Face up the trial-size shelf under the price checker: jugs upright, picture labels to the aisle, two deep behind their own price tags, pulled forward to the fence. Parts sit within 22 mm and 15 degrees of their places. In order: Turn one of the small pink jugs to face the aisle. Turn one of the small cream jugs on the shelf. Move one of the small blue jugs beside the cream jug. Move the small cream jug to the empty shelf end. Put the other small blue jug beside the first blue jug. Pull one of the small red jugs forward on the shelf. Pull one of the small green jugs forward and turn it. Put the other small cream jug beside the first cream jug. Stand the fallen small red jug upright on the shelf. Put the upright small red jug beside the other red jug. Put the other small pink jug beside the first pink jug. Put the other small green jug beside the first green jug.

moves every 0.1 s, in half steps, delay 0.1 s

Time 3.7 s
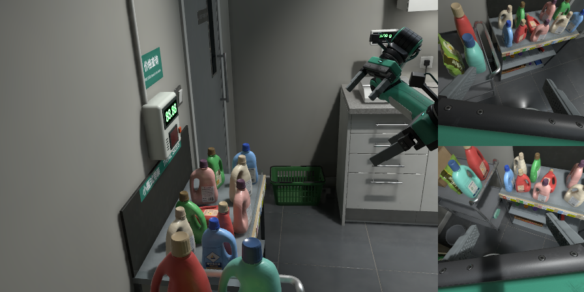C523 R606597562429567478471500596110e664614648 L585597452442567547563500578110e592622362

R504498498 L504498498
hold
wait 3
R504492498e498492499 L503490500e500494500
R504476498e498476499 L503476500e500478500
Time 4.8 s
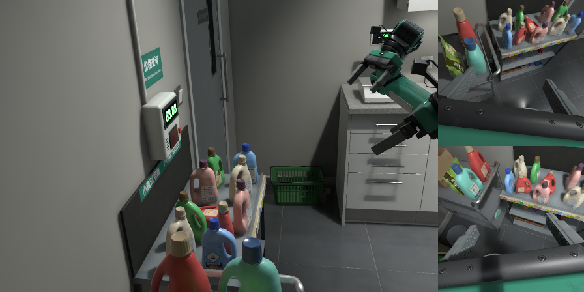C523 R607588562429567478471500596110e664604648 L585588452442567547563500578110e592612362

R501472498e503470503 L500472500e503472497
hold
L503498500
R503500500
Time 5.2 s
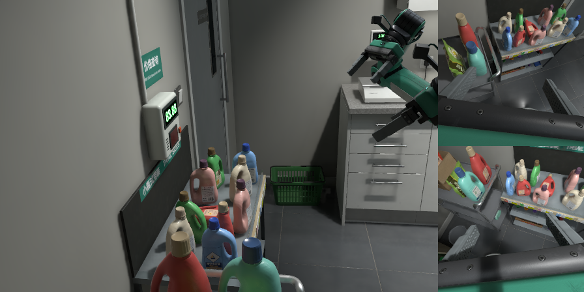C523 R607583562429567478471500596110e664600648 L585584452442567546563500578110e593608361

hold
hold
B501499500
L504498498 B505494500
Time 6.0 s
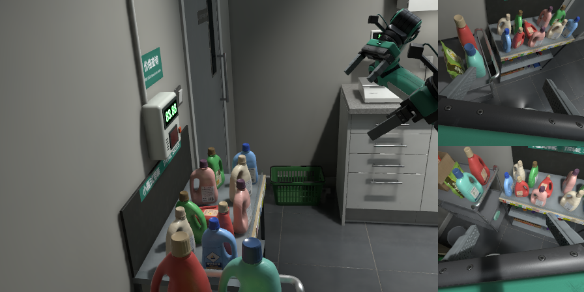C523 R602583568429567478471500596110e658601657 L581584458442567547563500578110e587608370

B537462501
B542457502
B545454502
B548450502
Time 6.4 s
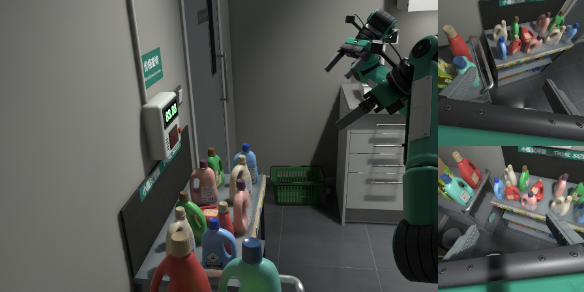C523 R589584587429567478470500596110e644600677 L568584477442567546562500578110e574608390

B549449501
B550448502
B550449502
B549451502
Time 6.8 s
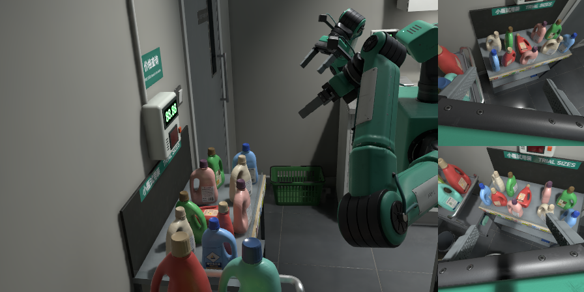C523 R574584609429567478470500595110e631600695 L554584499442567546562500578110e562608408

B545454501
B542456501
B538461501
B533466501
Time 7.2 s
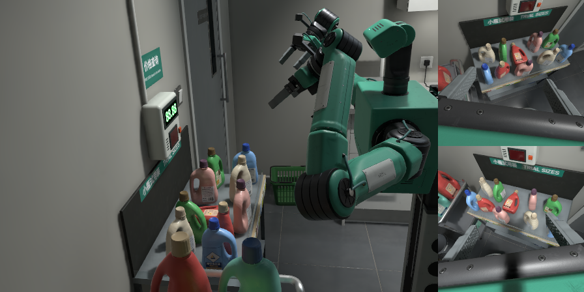C523 R558584632429567477469500595110e615600718 L539584521441567546562500579110e548608431

B527472501
B520479501
B514486501
hold
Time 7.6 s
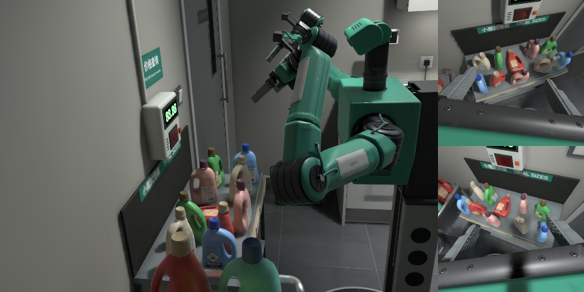C523 R549584646429567477469500595110e605600732 L529584536441567545561500579110e539608444

hold
hold
hold
hold
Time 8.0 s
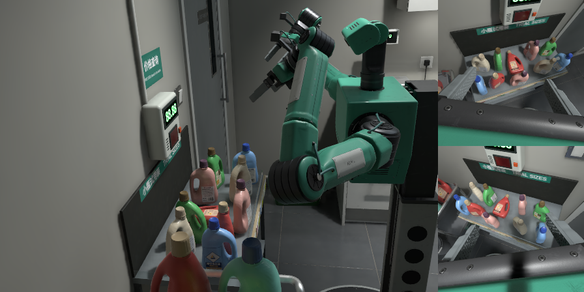C523 R548583646429567477469500595110e604600734 L529584536441567545561500579110e538608446

hold
hold
hold
hold
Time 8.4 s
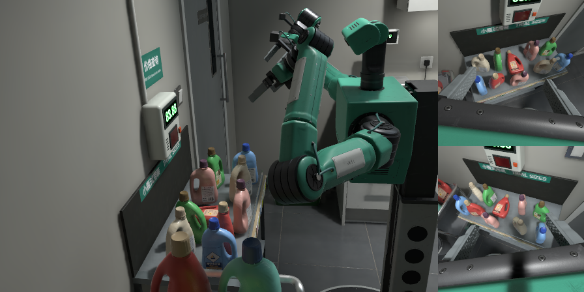C523 R548584647429567477469500595110e604600734 L528584537441567545561500579110e537608446

hold
hold
R493514489500490500500
R485530477500480500500
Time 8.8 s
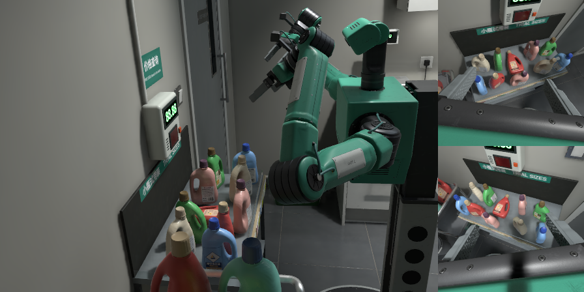C523 R548584647429567477469500595110e604601734 L528584536441567545561500579110e537608446

R477548465501468498500
R469560456501460498500
R463570451501454496500
R463574448503450497460
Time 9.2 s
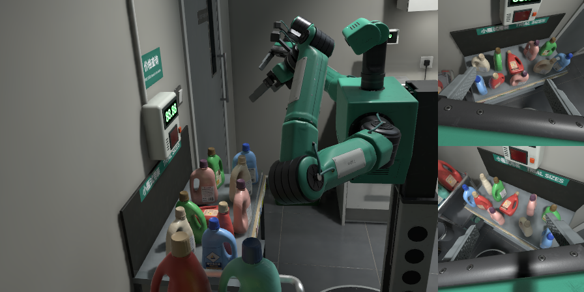C523 R543593640436568463450500587110e602607734 L528584536441567545561500579110e537608446

R461576447501448498460
R461578447501450498461
R458580447501452498500e450546482
R457580446501452498500
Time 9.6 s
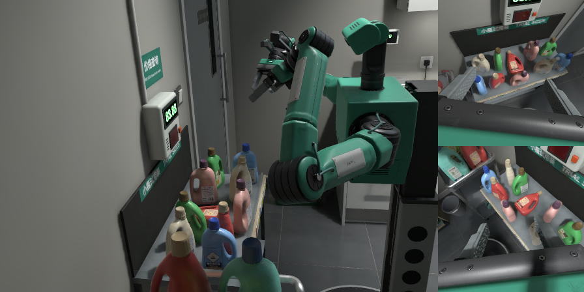C523 R533612628458570443420500560067e591620732 L528584536441567545561500579110e537608446

R457580446503452500500
R460582445503452500500
R460580445503452500500
R461580447503452500500
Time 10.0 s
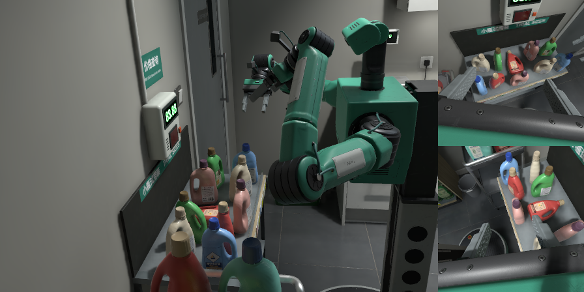C523 R525627618478572434405500532067e581628726 L528584536441567545561500579110e537608446

R461580447504452501500
R463580448503452503500
R464578452502450501500
R466578453502450501500
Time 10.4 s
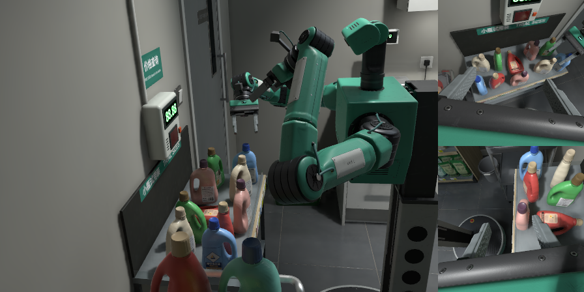C523 R516647605505573432400500493067e563641711 L528584536441567545561500579110e537608446

R466576456503452503500
R469574459503454503500
R475568464502460501500e453520432
R479558469502468501500
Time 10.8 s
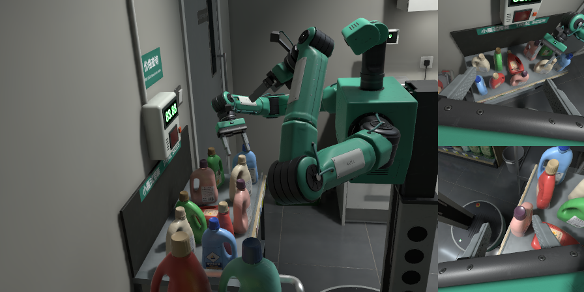C523 R509663596528575439409501459067e552648696 L528584536441567545561500579110e538608446

R485542477502476504500
R490532484500482503500
R496516492
R500504497500498500500
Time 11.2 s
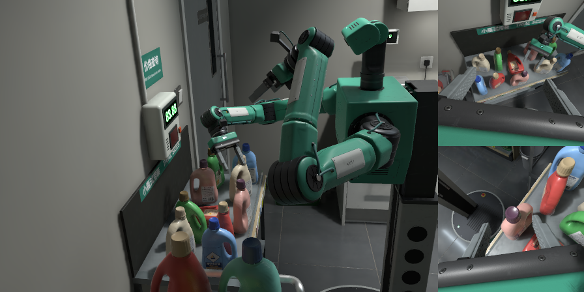C523 R505672591537575445417500444067e548650689 L528584536441567545561500579110e538608446

R502498501
hold
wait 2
R503498503
R503496505
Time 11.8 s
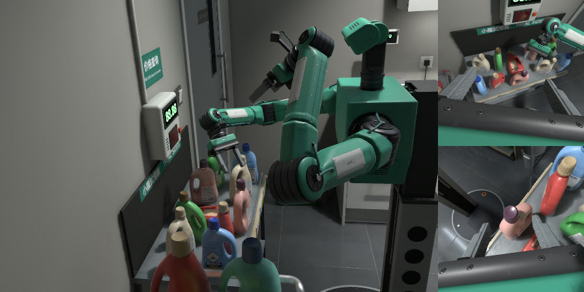C523 R505672591537575445417500444067e547650689 L528584536441567546561500579110e538608446

hold
hold
hold
R512518489
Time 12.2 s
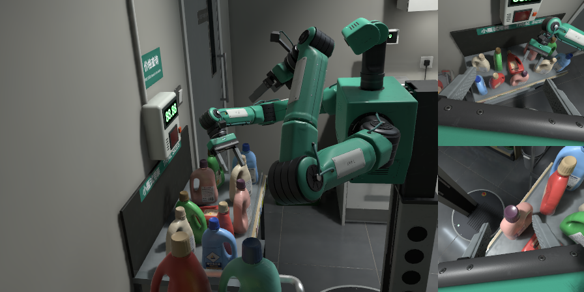C523 R505672592537575445417500444067e548649689 L528584536441567546561500579110e538608446

R521540475502500501490
R528552466
R528550466
R523540472
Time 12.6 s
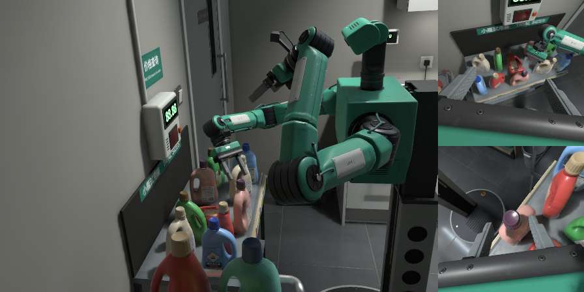C523 R510681586537576446417500444057e548655687 L528584536441567546561500579110e538608446

R517530480
R509514489
R505504497
hold
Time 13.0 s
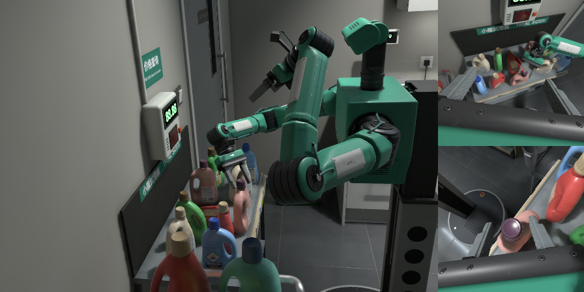C523 R512685583536576446417500444057e549657686 L528584536441567546561500579110e538608446

R503498503500500500460
R503498503500500500460
R502498501500500500460
R503498503500500500490
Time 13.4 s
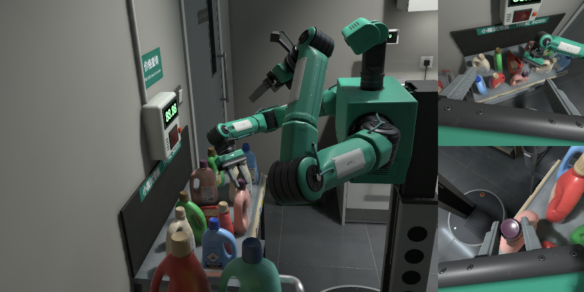C523 R512685583536576446417500444033e549657686 L528584536441567546561500579110e538608446

R503498503500500500490
R503498503500500500490
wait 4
R503482503
R497460503500502500500
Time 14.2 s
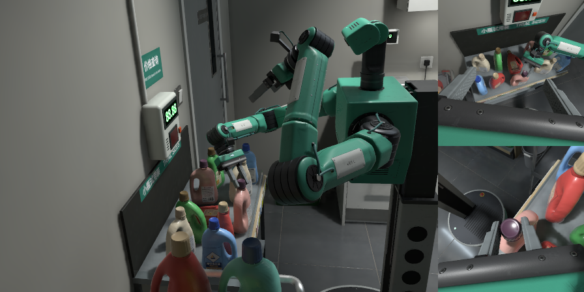C523 R512685583537576446417500444033e549657686 L528584536441567546561500579110e538608446

R486430504499508502500
R474408507499516502500
R461396509497528500500
R450396513497538500500
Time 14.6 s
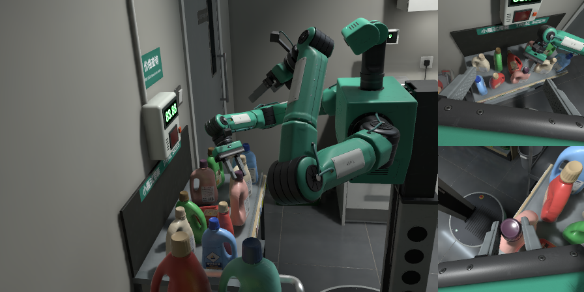C523 R509674583533576444414501449033e547651687 L528584536441567546561500579110e538608446

R449408515499546502500
R453422516499552502500
R466440516500556500500
R480456515498558499500
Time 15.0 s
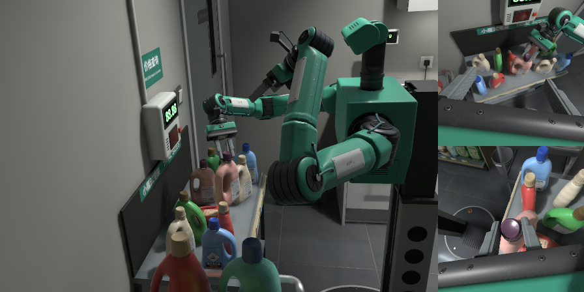C523 R497654586510576435401500484033e547640692 L528584536441567546561500579110e538608446

R493470515498560499500
R500480516500558500500
R507490516501558498500
R511496517498558499500
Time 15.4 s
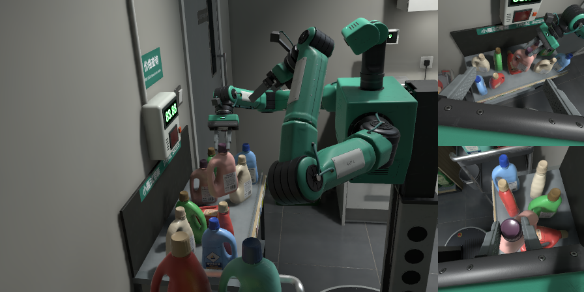C523 R494649588485576436402500522033e550637699 L528584536441567546561500579110e538608446

R517502520498560499500
R522504521498560499500
R523508522500558497500
R521512525500558497500
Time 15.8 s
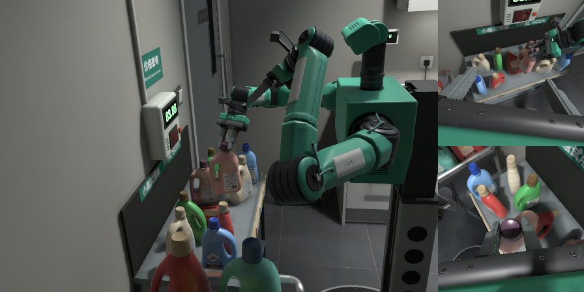C523 R497650592457575450424500565033e554633704 L528584536441567546561500579110e538608446

R519516527501560498500
R519520524500560500500
R517524520498560499500
R517526514498560499500
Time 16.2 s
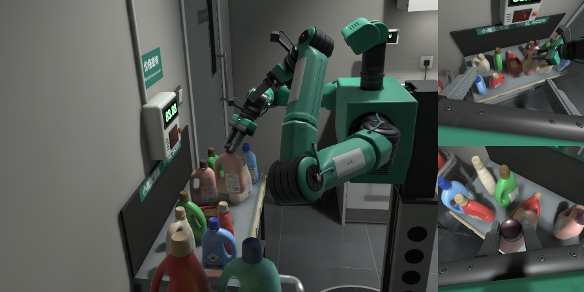C523 R500654597442575469452499588033e553633702 L528584536441567546561500579110e538608446

R515528510498558499500
R513528506500558500500
R515530504501560498500e459494437
R517532501500560497500e459466440
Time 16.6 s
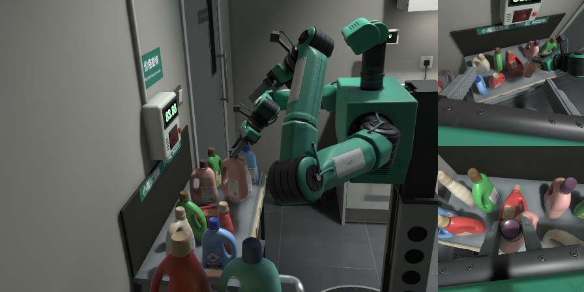C523 R503660599434575495493500600033e547637693 L528584536441567545561500579110e538608446

R518532500500560497500e459440437
R518534500501560498500e461436434
R521536500501560498500e467452428
R521536497500558500500e471464432
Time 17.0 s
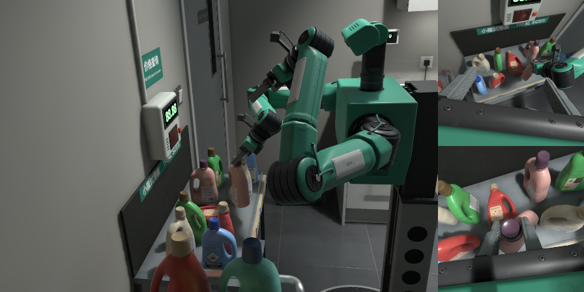C523 R506669599440576527541500591033e537625676 L528584536441567546561500579110e538608446

R522540495500552500500e476472435
R519542495502546501500e482480438
R518538494502534501500e487484450
R519542493500524500500e489492460
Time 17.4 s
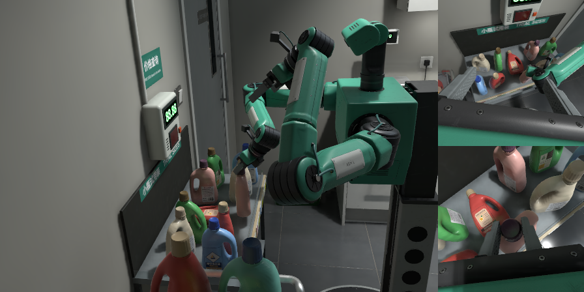C523 R509678598453575546570500571033e532621664 L528584536441567546561500579110e537608446

R514534493e495490472 Le503504497
R508524496500504500500e496490486
R506512499e499496492 Le497506503
hold
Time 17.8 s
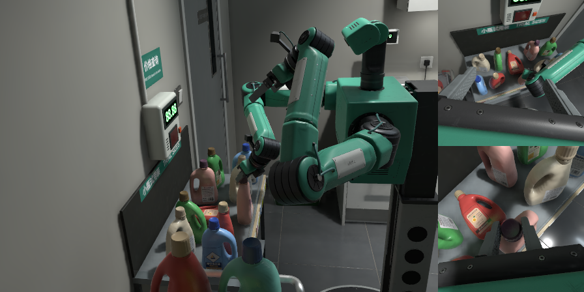C523 R511684597456575550575501566033e531619660 L528584536441567545561500579110e538607445

hold
hold
R502496501500500500500
hold
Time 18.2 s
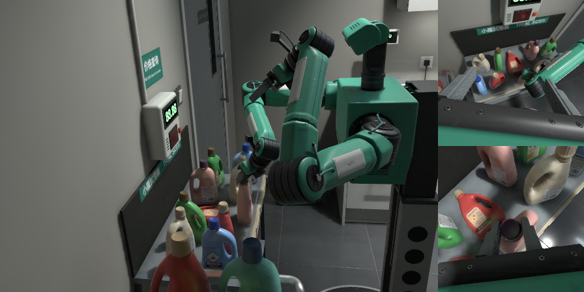C523 R511684596456575550576500565033e531618659 L528584536441567546561500579110e537608446

hold
hold
hold
R504494501
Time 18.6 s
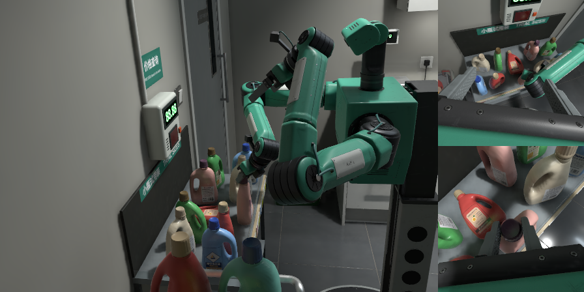C523 R511684596457575550576500565033e531618659 L528584536441567546561500579110e537608446

hold
hold
hold
R502498501500500500514
hold
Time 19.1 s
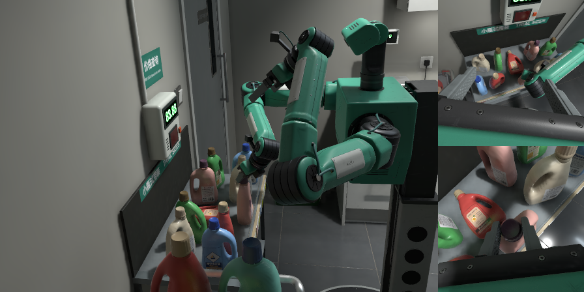C523 R511684596457575550576500565033e531618659 L528584536441567546561500579110e538608446

hold
hold
hold
hold
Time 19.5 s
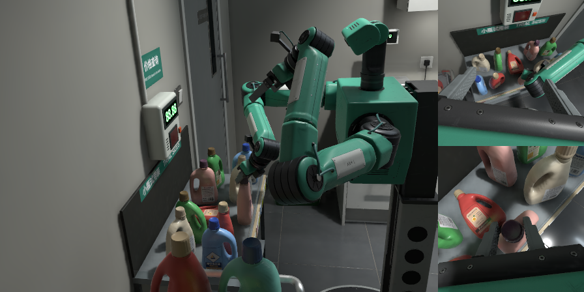C523 R511684596457575550576500565047e531618659 L528584536441567546561500579110e538608446

R504496501
R507484501498498499500e501474498
R510468501498496499500e504444493
R510454506500484500500e510412503
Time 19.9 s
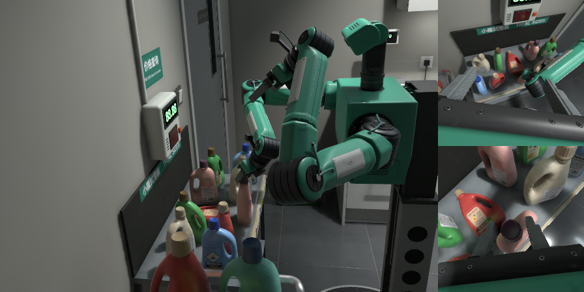C523 R512681596456575549575500566047e532613659 L528584536441567546561500579110e537608446

R510450513500468500500e518412525
R507460526499454502500e526432556
R503476537499446502521
R498484543500442503500
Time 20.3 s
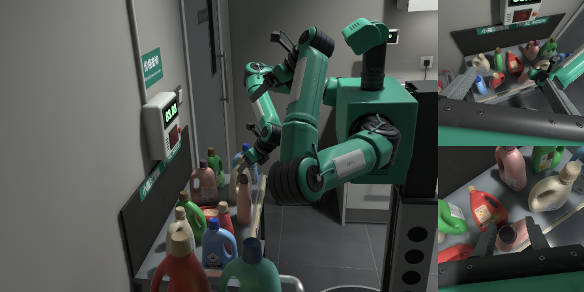C523 R512674601443575534552500585051e537598669 L529584536441567546561500579110e537608446

R498486543500442503500
R501488543499442502500e558480606
R502490544499442502500e570482613
R503490547500442503500e580492616
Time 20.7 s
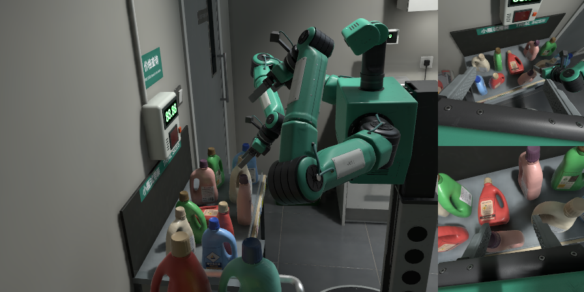C523 R512671609434574508512500599068e548594691 L528584536441567546561500579110e538608446

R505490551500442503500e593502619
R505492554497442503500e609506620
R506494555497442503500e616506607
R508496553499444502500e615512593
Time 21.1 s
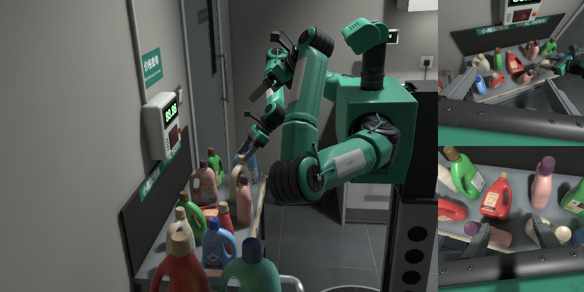C523 R512670619434574483475500597068e564594709 L528584536441567546561500579110e538608446

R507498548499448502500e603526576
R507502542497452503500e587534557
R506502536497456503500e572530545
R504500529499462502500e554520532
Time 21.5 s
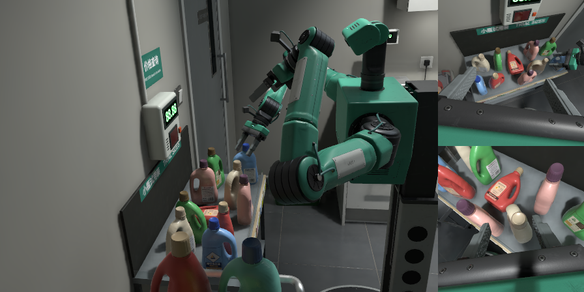C523 R514671630445573458439500580068e589600728 L528584536441567546561500579110e538608446

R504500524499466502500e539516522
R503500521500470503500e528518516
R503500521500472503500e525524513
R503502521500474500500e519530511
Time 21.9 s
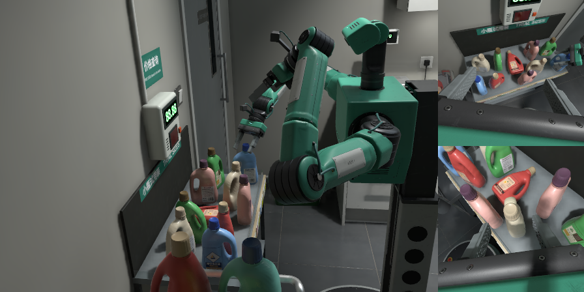C523 R514671635455572447423500564068e597604732 L528584536441567546561500579110e538608446

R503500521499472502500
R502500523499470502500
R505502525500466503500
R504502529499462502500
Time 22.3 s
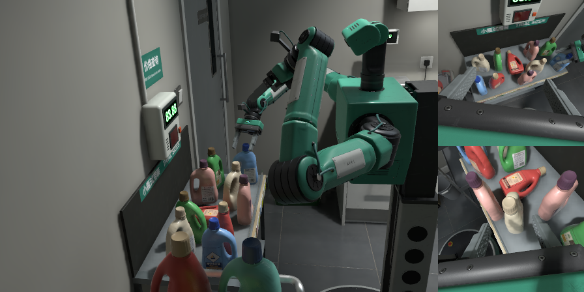C523 R514672639466572439413500549068e600609734 L528584536441567546561500579110e537608446

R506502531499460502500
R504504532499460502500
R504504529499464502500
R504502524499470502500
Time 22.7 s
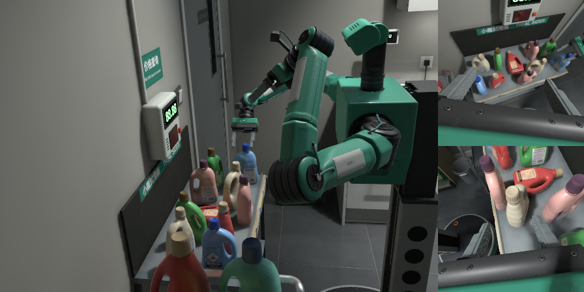C523 R515673646483571431403500524068e601615735 L528584536441567545561500579110e537608446

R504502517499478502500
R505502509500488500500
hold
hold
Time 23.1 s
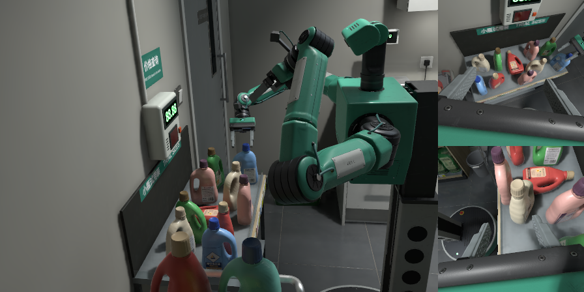C523 R515674649493570429401500510068e599617734 L528584536441567545561500579110e537608446

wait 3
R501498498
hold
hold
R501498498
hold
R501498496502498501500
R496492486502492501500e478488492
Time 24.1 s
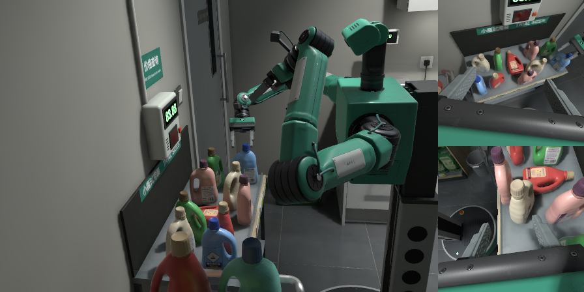C523 R515674649493571430401500511068e599617734 L528584536441567545561500579110e537608446

R488486474500484500500
R480486465500474500500
R474490460500466500500
R470498454499466502500
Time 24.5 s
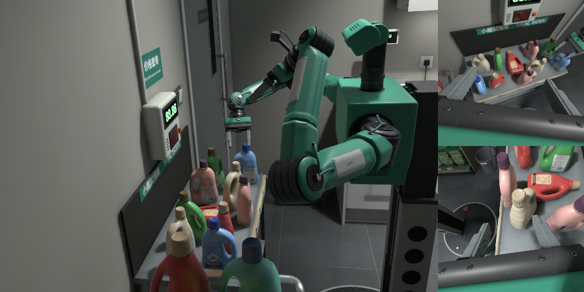C523 R511672642505571430400500493068e587615729 L528584536441567545561500579110e537608446

R470506454499472502500
R478510464500480500500
R485510474500486500500
R493506486
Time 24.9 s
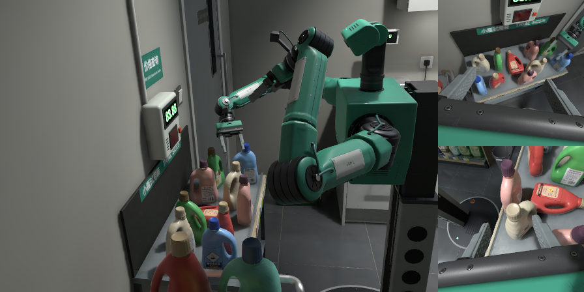C523 R506673634517571431403500477068e574617722 L528584536441567545561500579110e537608446

hold
R503498500
hold
R503500497
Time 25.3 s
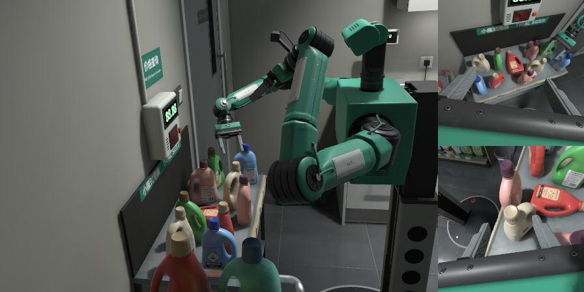C523 R505674634517571431403500476068e573617722 L529584536441567545561500579110e537608446

R506514484
R511532468500498500490
R513542459e476512485
R512542458 Le501500498
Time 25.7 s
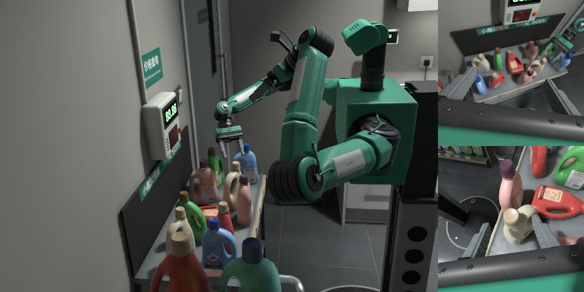C523 R507680628518571431403500475058e571619720 L528584536441567545561500579110e538608446

R510534466e480512486
R509528476
R503508487
hold
